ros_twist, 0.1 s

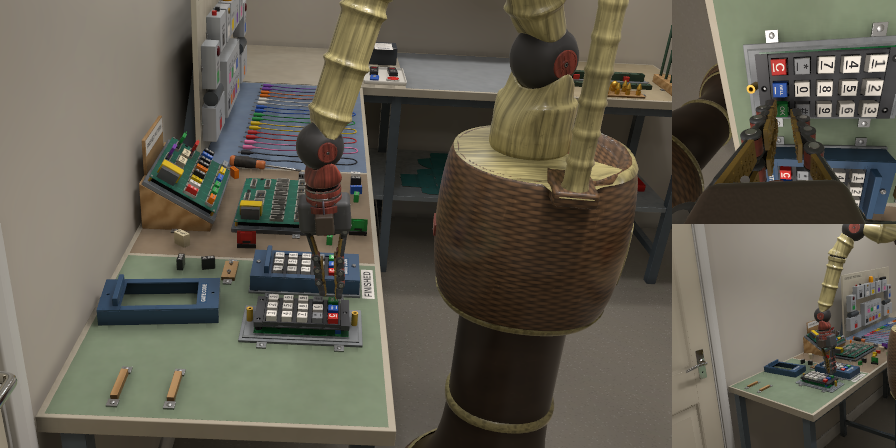R 396 260 78, -11 -1 -99, 99 10 -11, 16. Base. Camera 284 1449 797, 8 -89 -44, -99 -11 5

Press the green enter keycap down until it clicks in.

twist: {linear: {x: -0.021, y: -0.001, z: -0.025}, angular: {x: -0.02, y: 0.19, z: 0.00}}
gripper: {position: 0.000}
cmd_vel: {linear: {x: 0.000, y: 0.000}, angular: {z: 0.00}}
